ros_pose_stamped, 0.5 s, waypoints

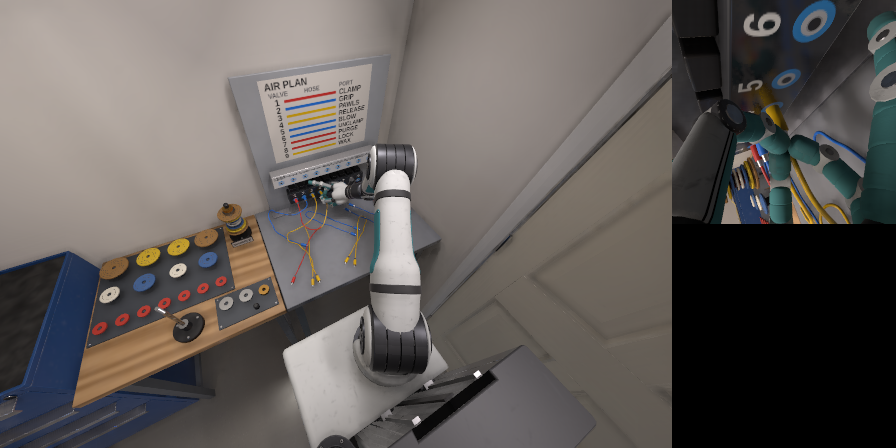R 748 -153 87, 71 52 -48, -70 49 -51, 2, tips 0 -6 131, 94 -31 143, 9 7 133, -8 6 133, -94 -30 143. Base. Camera 13 150 820, 57 -29 -77, -45 -89 0
pose: {position: {x: 0.7485, y: -0.1531, z: 0.0872}, orientation: {x: -0.504, y: 0.696, z: 0.002, w: 0.511}}
gripper: {position: 0.0022}
thumb: {thumb_x: 0.0000, thumb_y: -0.0065, thumb_z: 0.1307}
index: {index_x: 0.0937, index_y: -0.0305, index_z: 0.1429}
middle: {middle_x: 0.0086, middle_y: 0.0066, middle_z: 0.1327}
ring: {ring_x: -0.0081, ring_y: 0.0057, ring_z: 0.1328}
little: {little_x: -0.0937, little_y: -0.0302, little_z: 0.1429}
base: {forward: 0.0000, left: 0.0000, turn_left: 0.000}

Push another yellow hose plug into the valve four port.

pose: {position: {x: 0.7387, y: -0.1541, z: 0.0903}, orientation: {x: -0.505, y: 0.696, z: 0.003, w: 0.510}}
gripper: {position: 0.0241}
thumb: {thumb_x: 0.0000, thumb_y: -0.0198, thumb_z: 0.1327}
index: {index_x: 0.1117, index_y: -0.0363, index_z: 0.1304}
middle: {middle_x: 0.0116, middle_y: 0.0190, middle_z: 0.1321}
ring: {ring_x: -0.0117, ring_y: 0.0194, ring_z: 0.1320}
little: {little_x: -0.1103, little_y: -0.0357, little_z: 0.1312}
base: {forward: -0.0003, left: 0.0000, turn_left: 0.000}
